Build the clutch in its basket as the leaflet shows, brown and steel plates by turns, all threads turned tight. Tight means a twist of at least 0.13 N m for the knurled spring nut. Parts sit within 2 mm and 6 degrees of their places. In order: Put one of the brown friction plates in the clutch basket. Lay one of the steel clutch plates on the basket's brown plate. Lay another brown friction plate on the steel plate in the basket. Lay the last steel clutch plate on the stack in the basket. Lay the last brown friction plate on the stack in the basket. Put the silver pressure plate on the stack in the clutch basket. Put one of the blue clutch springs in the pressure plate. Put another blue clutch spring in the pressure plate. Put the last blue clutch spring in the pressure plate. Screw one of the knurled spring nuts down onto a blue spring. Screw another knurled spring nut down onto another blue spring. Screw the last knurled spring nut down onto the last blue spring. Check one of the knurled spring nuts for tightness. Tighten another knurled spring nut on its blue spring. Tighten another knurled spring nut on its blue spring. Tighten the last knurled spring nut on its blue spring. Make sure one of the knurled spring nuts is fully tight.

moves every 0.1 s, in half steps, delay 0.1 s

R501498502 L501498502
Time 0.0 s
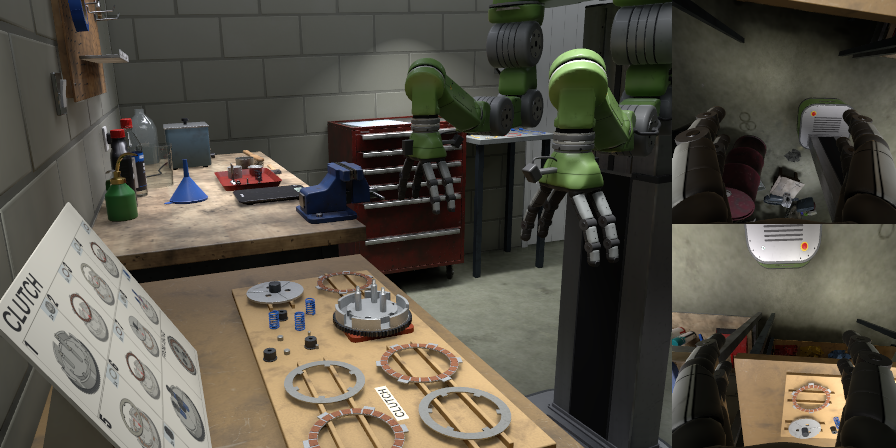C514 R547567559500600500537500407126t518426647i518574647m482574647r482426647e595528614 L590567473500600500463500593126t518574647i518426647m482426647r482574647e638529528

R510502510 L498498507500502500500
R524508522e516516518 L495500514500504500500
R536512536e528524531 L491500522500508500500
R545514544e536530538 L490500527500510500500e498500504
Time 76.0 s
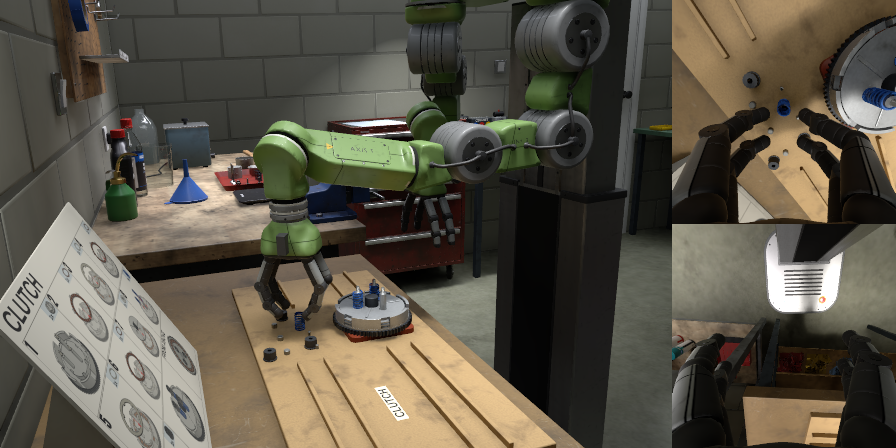C514 R550590574500600500537500407126t518426647i518574647m482574647r482426647e575545644 L480589471501600500597499477031t518523647i518476647m482476646r482524647e553532493

hold
Re500498500 L503512500e503516500
L503524500
L504528502
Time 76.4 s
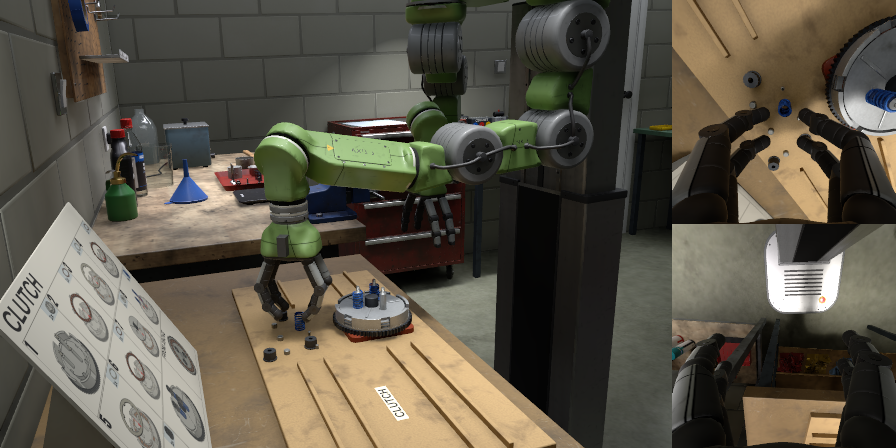C514 R550590574500600500537500407126t518426647i518574647m482574647r482426647e576545644 L480590470500600500597500477031t518523647i518476647m482476646r482524647e554533493

L503520500
L503510500
hold
hold
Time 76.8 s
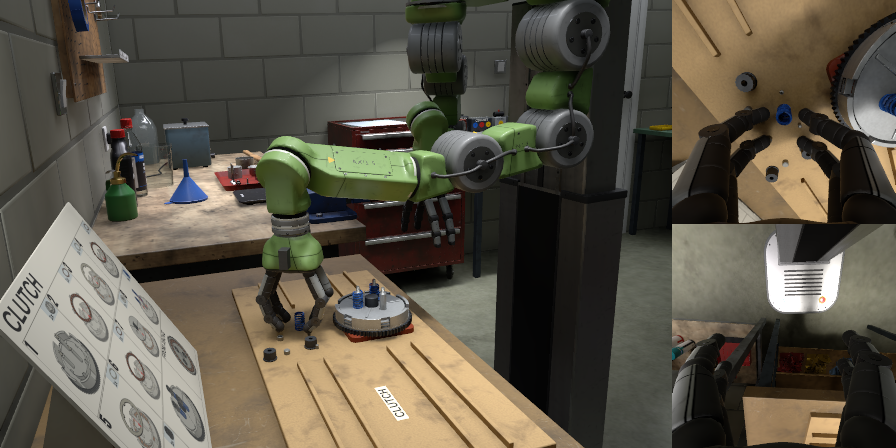C514 R550590574500600500537500407126t518426647i518574647m482574647r482426647e576544644 L480594471500600500597500477031t518523647i518476647m482476646r482524647e554535493

Lt500496500i500504500m500502500r500497500
Lt500491500i500509500m500508500r500492500
Lt500489500i500512500m500511500r500488500
Lt500494500i500506500m500511500
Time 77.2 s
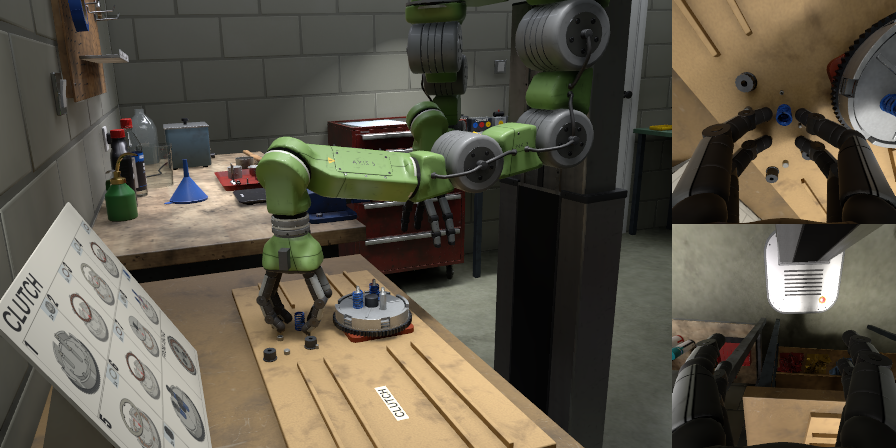C514 R550590574500600500537500407126t518426647i518574647m482574647r482426647e576544644 L480595471500600500597500477021t518518647i518481647m482480646r482520647e554535493

Lt500495500i500506500m500505500r500495500
Lt500497499i500504499m500501500
Lt500495498i500508497m500502498r500496498
hold
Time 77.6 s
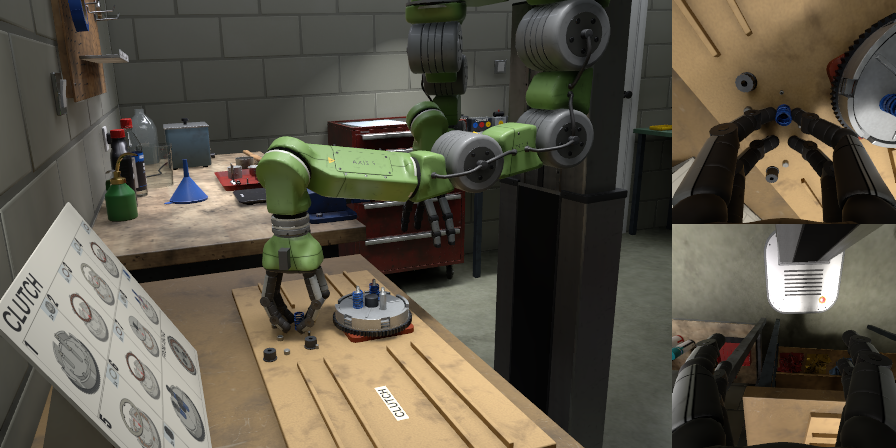C514 R550590574500600500537500407126t518426647i518574647m482574647r482426647e576544644 L480594471500600500597500477014t518514648i518484648m482487646r482513647e554535493

hold
Lm500501500
hold
hold
L503482500
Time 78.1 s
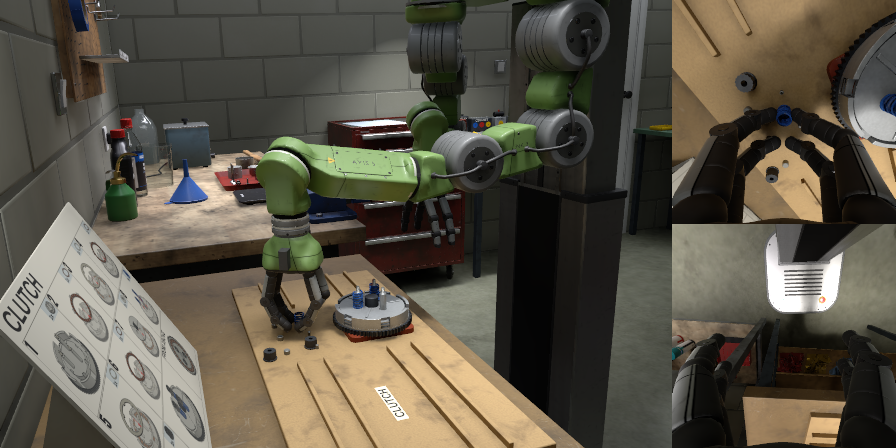C514 R550590574500600500537500407126t518426647i518574647m482574647r482426647e576544644 L480595471500600500597500477013t518514647i518485647m482489645r482509645e554535493

L504460499
L512432499500496500500
L523412498500492500500
L543406498500484500500
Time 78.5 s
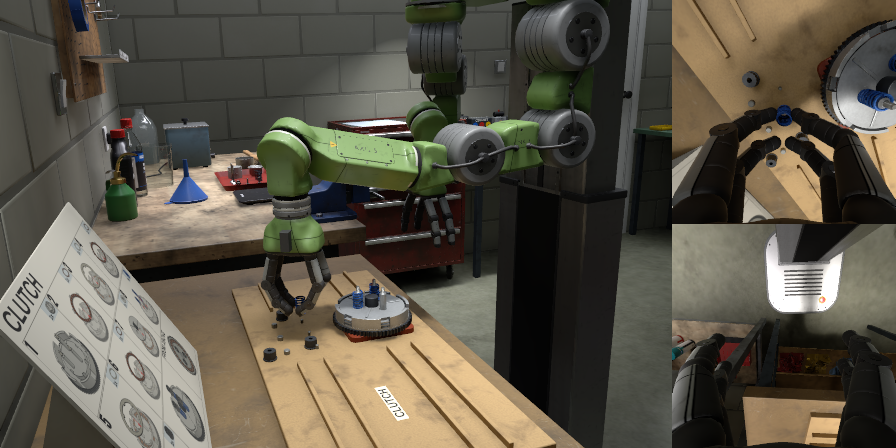C514 R550590574500600500537500407126t518426647i518574647m482574647r482426647e576544644 L482585470500600500598500479013t518514647i518485647m482490645r482509645e555532493

L566416496500474500500e548470507
L594448493502462499500e568498512
L614478493502454499500e585522517
L624498493500452497500e592534524
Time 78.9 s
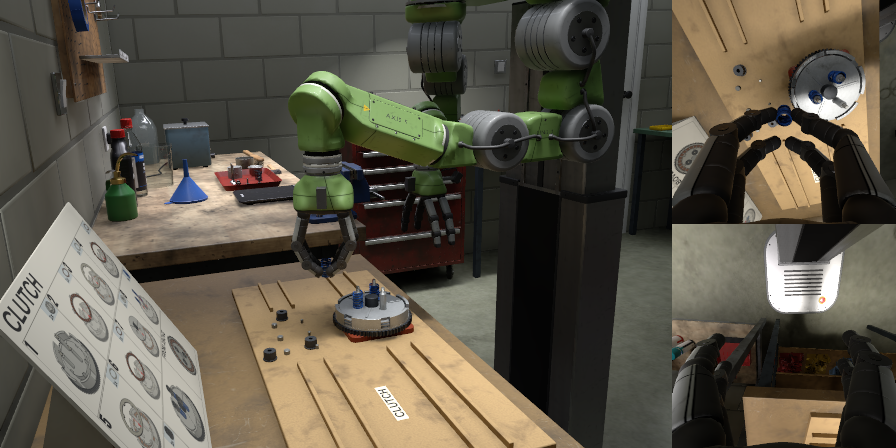C514 R550590574500600500537500407126t518426647i518574647m482574647r482426647e576544644 L496571469499600500600501499013t518514647i518485647m482490645r482509645e565527495

Re499500498 L617502494500454497500e584538523
Re498496501 L584518496500466497500e557540517
L546532498500480497500e530536510
Re500502500 L517528500e511524505
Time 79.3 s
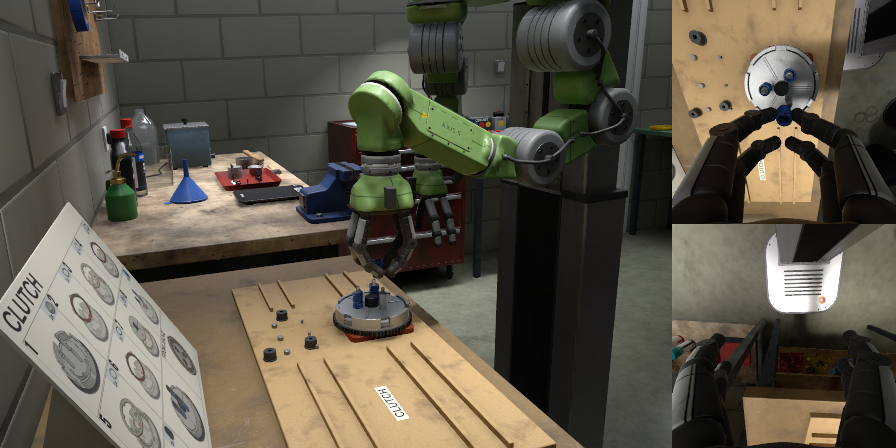C514 R551590574500600500537500407126t518426647i518574647m482574647r482426647e576545644 L516573468499600499596501526013t518514647i518485647m482490645r482509645e581536500

hold
hold
L503500500
L503502500
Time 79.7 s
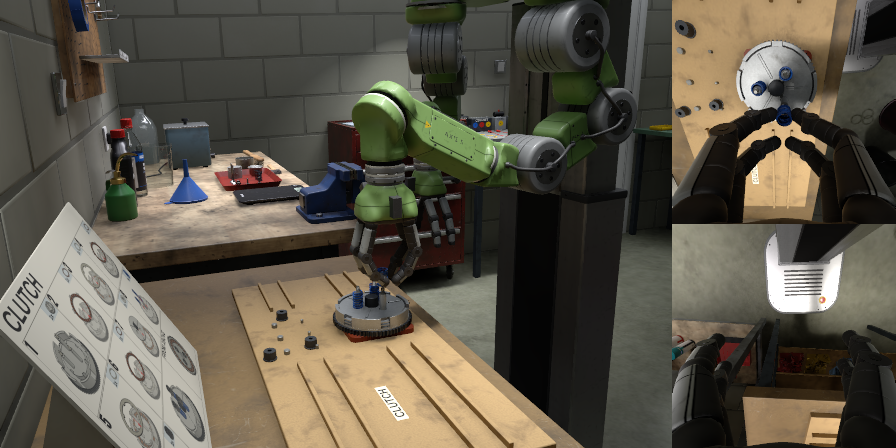C514 R550590574500600500537500407126t518426647i518574647m482574647r482426647e576545644 L517575468500600500596500528013t518514647i518485647m482490645r482509645e583539500

L502514499
L500528500
L500536500
L500536500e505514504
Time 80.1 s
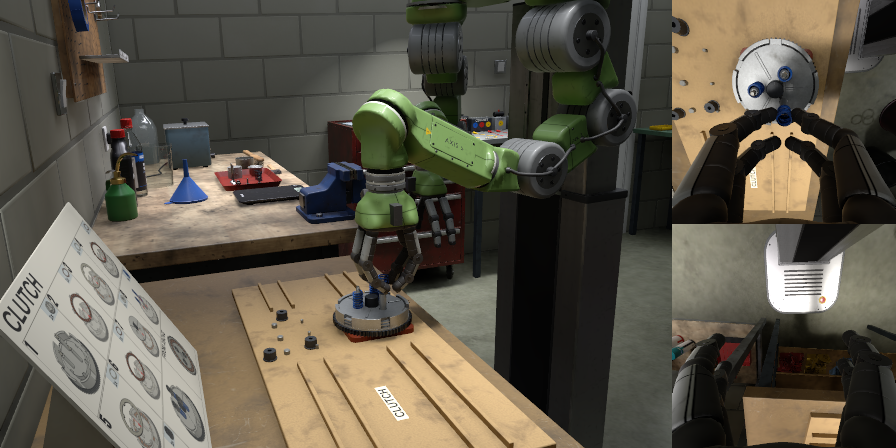C514 R550590574500600500537500407126t518426647i518574647m482574647r482426647e576545644 L517579468500600500596500528013t518514647i518485647m482490645r482509645e583541500

L502532499e507510502
Re500498500 L503528500t500496499i500505499e504514502
Lt500499500i500501500
L502504499t500501500i500499500m500499500r500501500
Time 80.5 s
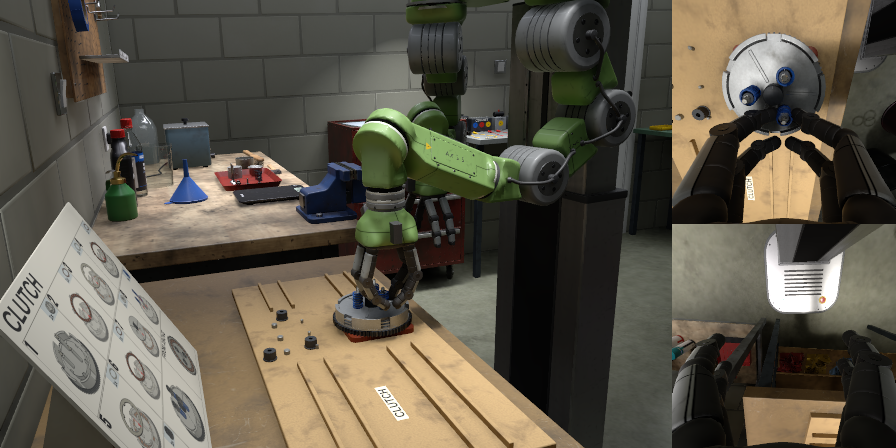C514 R550590574500600500537500407126t518426647i518574647m482574647r482426647e576545644 L517586468500600500596500528014t518514647i518485647m482490645r482509645e584544501

Lm500498500r500502500
L500500500t500502499i500498499m500497500r500503500
L500500500t500503500i500498500m500497500r500503500
Lt500506500i500495500m500494501r500507501
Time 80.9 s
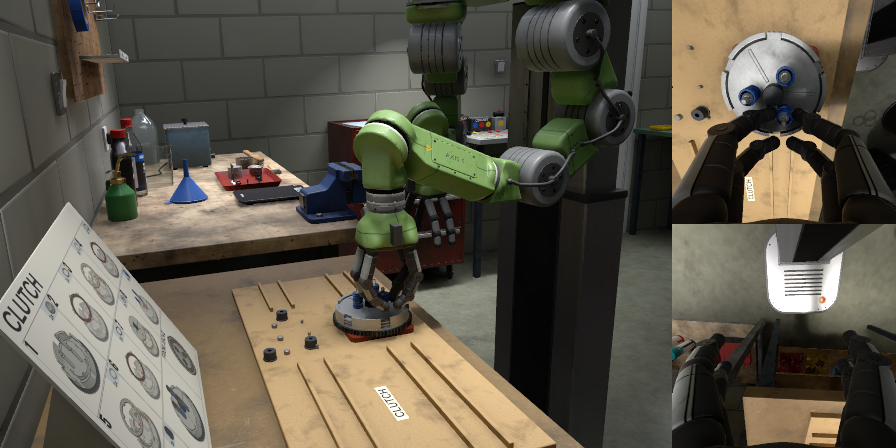C514 R550590574500600500537500407126t518426647i518574647m482574647r482426647e576544644 L517586468500600500596500528017t518516647i518483647m482488645r482511645e584544501

Lt500508500i500493500m500491501r500511501
Lt500506499m500491501r500510501
Lr500507501
Lr500504501
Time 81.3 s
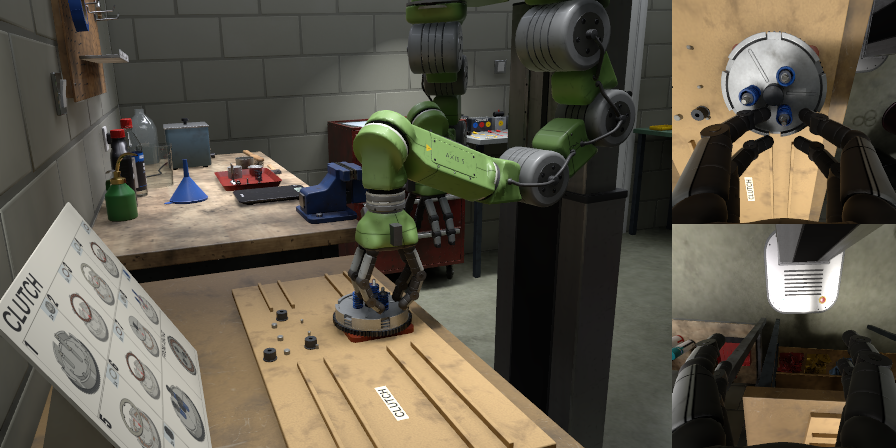C514 R550590574500600500537500407126t518426647i518574647m482574647r482426647e576544644 L517586468500600500596500528031t518524647i518477647m482479646r482521646e584545501

Lm500498500
Lt500499500
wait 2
L500478500i500503499m500501500r500498499
L499454498500496500500t500497499i500507498m500505499r500494498
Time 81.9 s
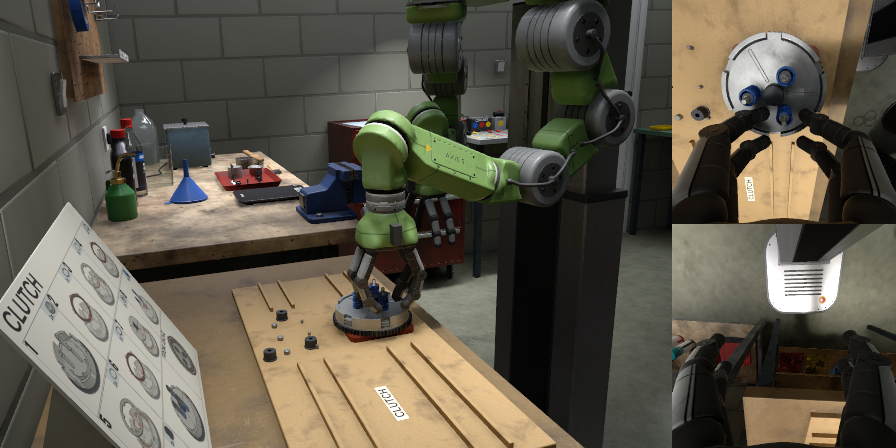C514 R550590574500600500537500407126t518426647i518574647m482574647r482426647e576544644 L517586468500600500596500528031t518523646i518476647m482476646r482523647e584545501

L490428493500486500500t500499500i500503499m500501500r500498499
L475422486500474500500t500497499i500504499m500504499r500496499e464448482
L443444470500460500500t500501501i500497501m500498501r500503501e436462467
L412480455500452500500e414474457
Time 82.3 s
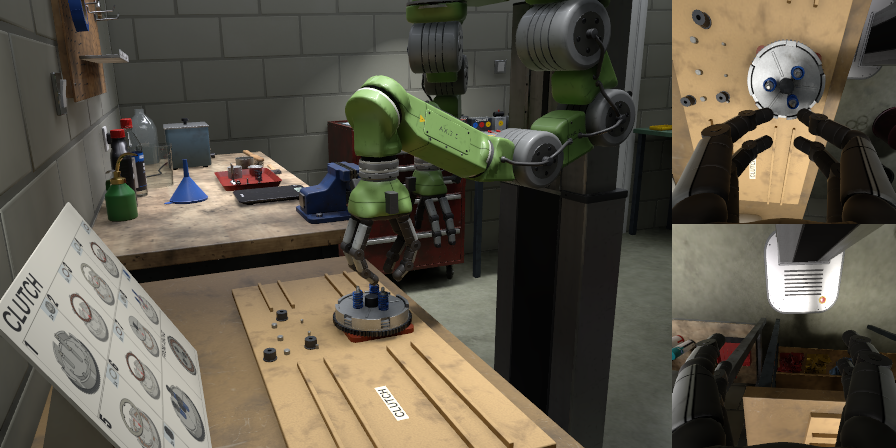C514 R550590574500600500537500407126t518426647i518574647m482574647r482426647e576544644 L514572466500600500591501540025t518521646i518481646m482479646r482520645e580536499

L397500447500446500500m500498501e405474451
L394504446500446500500
L399520450498448501500
L410542455498450504500
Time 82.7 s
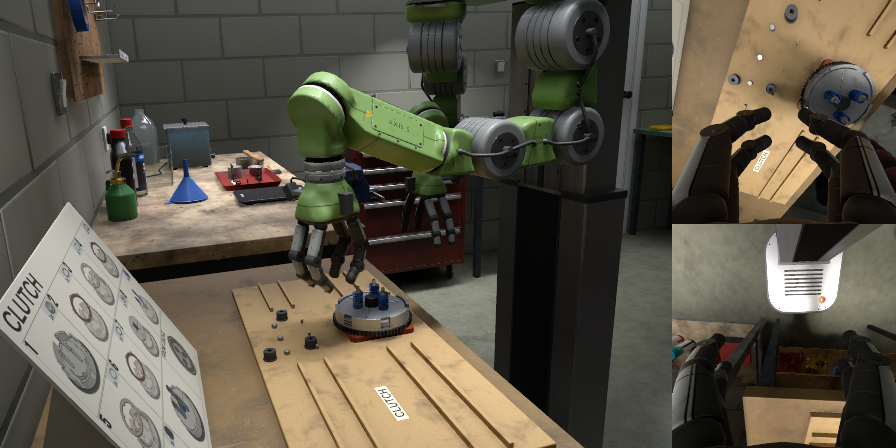C514 R550590574500600500537500407126t518426647i518574647m482574647r482426647e576544644 L493572456502600501570498571029t518523647i518478647m482478647r482522646e561530490

L424568464498452504500
L436582470498458504500
L456574480497470502500
L476556488498482504500
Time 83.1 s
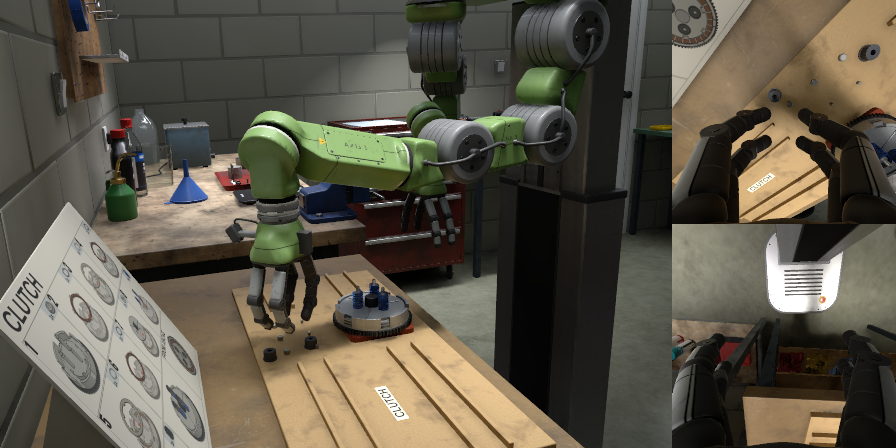C514 R550590574500600500537500407126t518426647i518574647m482574647r482426647e575544644 L477585449502600501545499590029t518523647i518478647m482478647r482523646e547529483

L491530494498492504500
L499512498
hold
hold
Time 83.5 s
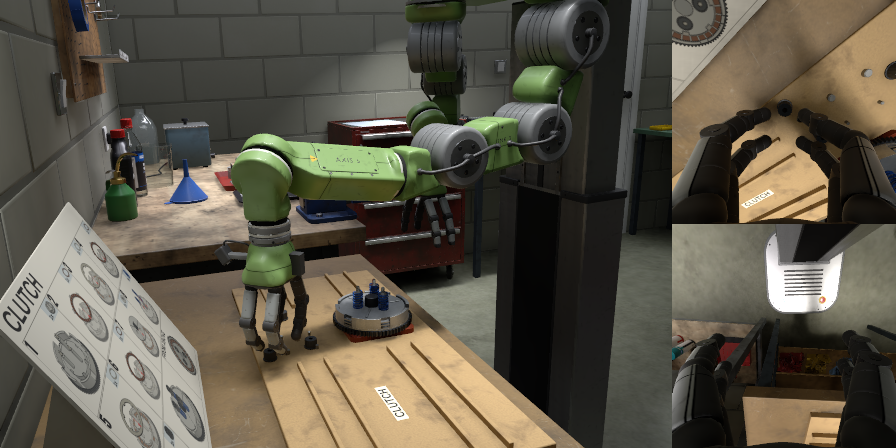C514 R550590574500600500537500407126t518426647i518574647m482574647r482426647e576544644 L475591448500600500539500592029t518523647i518478647m482478647r482523646e544531481

L503514500
L503526500500498500500
L503530500
L502520499
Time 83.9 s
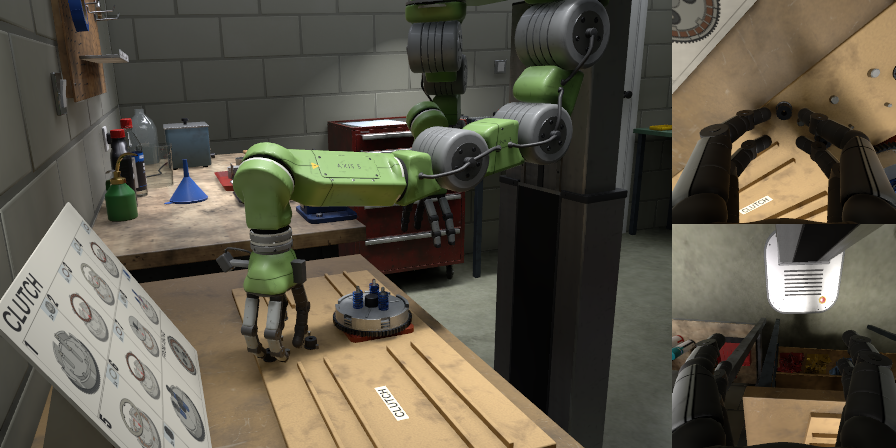C514 R550590574500600500537500407126t518426647i518574647m482574647r482426647e576544644 L475594448500600500539500592029t518523647i518478647m482478647r482523646e545532482

L502512499
hold
hold
Lt500497500i500503500m500503500r500498500
Lt500491500i500508500m500508500r500492500
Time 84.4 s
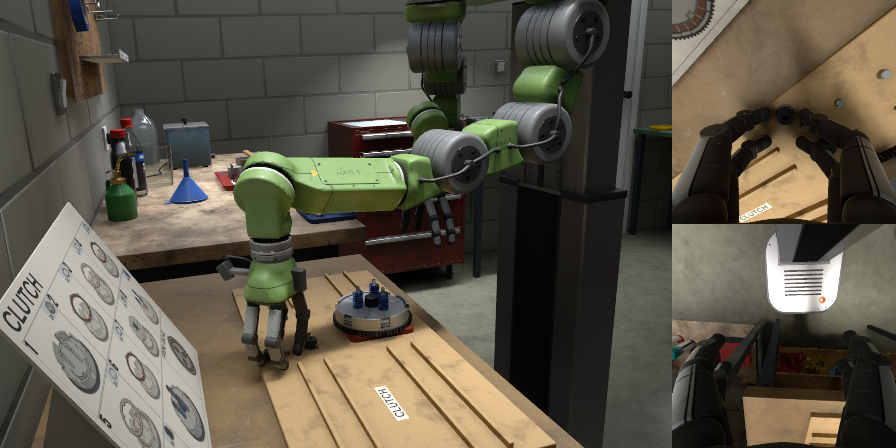C514 R550590574500600500537500407126t518426647i518574647m482574647r482426647e576544644 L475597448500600500539500592029t518523647i518478647m482478647r482523646e544533481

Lt500496500i500502500m500502500r500498500
Lt500495498i500507498m500507498r500493498
Lt500494498i500510497m500510497r500491498
Lt500494498r500491498
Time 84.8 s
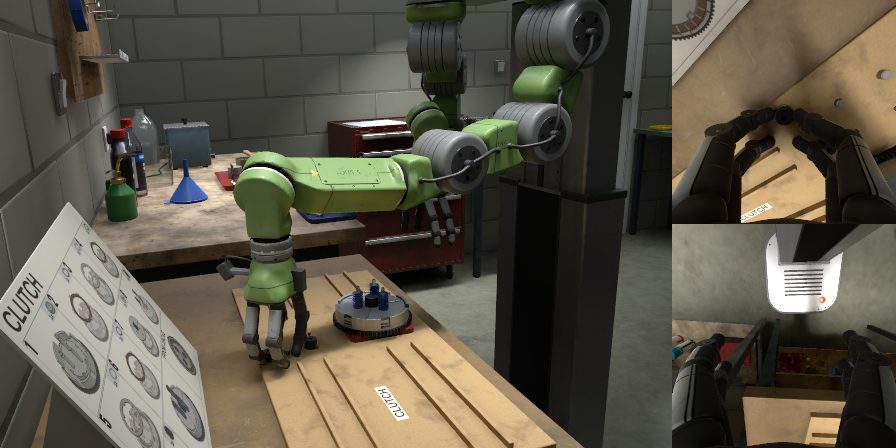C514 R550590574500600500537500407126t518426647i518574647m482574647r482426647e576544644 L475597448500600500539500592019t518517646i518482646m482482646r482518646e544533481

hold
Lt500495498
hold
hold
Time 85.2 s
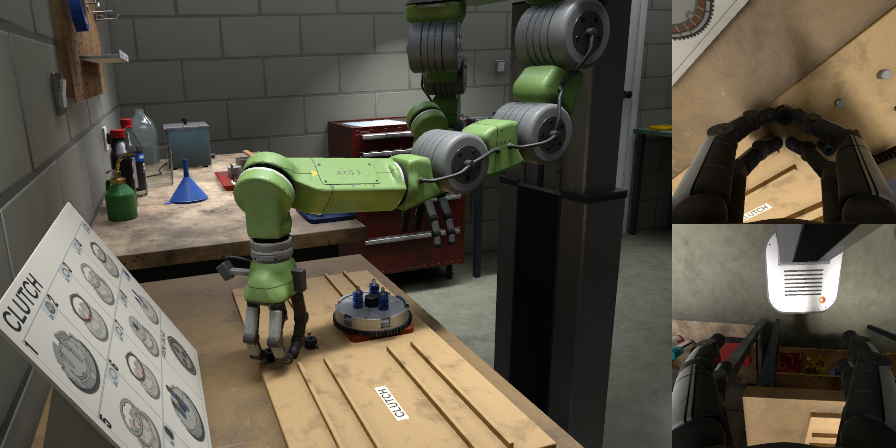C514 R550590574500600500537500407126t518426647i518574647m482574647r482426647e576544644 L475597448500600500539500592015t518516646i518485646m482492644r482510644e544533481

L505478504500498500500
L514456509500492500500e513498508
L538430522500476500500
L564416537500460500500
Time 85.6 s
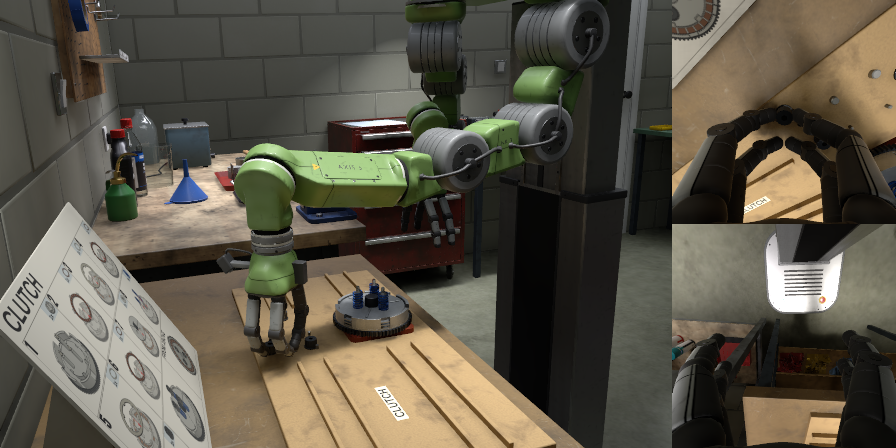C514 R550590574500600500537500407126t518426647i518574647m482574647r482426647e576544644 L476593449500600500537500593015t518515646i518484646m482492644r482509644e546533482

L583406548500448500500
L593412556502442499500
L603438563502438499500e589488547
L614466570502434496500e599510551
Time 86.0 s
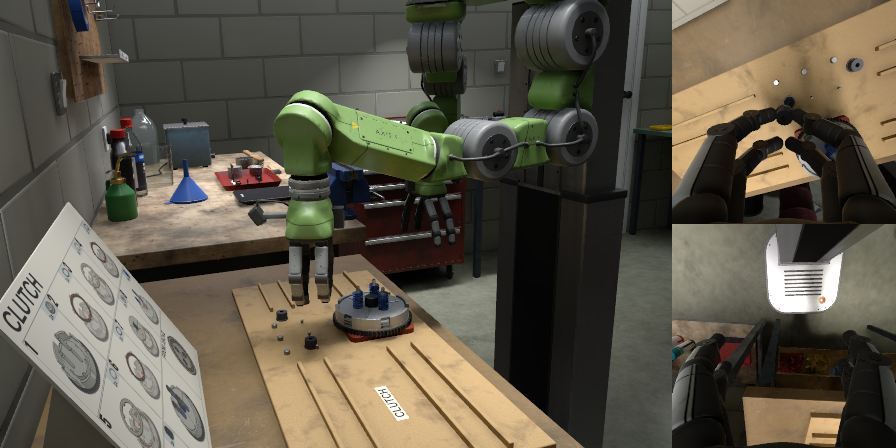C514 R550590574500600500537500407126t518426647i518574647m482574647r482426647e576544644 L491575457499600499504501600015t518515646i518484646m482492644r482509644e560529490

L619490571502432496500e605530555
Re500500500 L614500568502436496500e600538548
Re500498500 L581528550503450498500e572542534
L545548527503468498500
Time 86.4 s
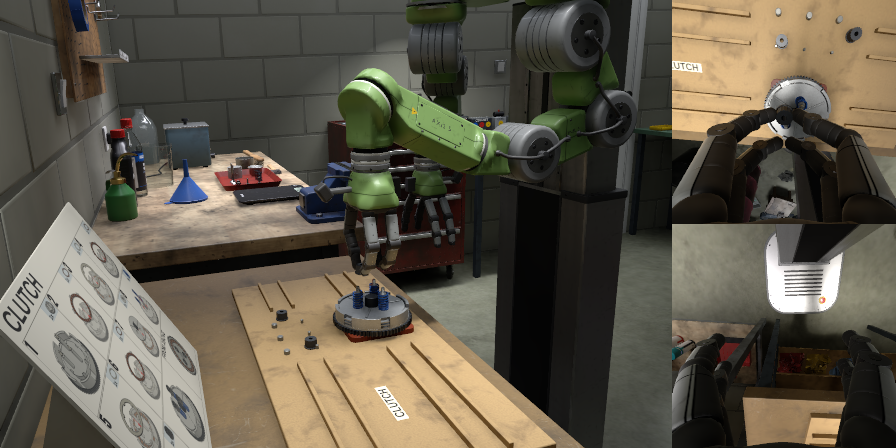C514 R550590574500600500537500407126t518426647i518574647m482574647r482426647e576545644 L514571471499600499460500591015t518515646i518484646m482492644r482509644e582535500

L517542510502484496500
hold
hold
hold
